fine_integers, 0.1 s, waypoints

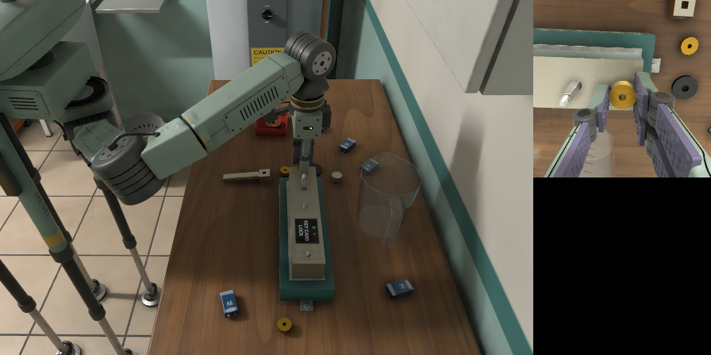R 732 -73 127, 0 0 -100, -12 99 0, 23. Base. Camera 730 -742 702, -9 73 -68, 99 10 -2
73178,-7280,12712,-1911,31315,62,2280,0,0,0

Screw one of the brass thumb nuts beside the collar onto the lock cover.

72984,-7245,12313,-1860,31367,-14,1338,-40,70,2
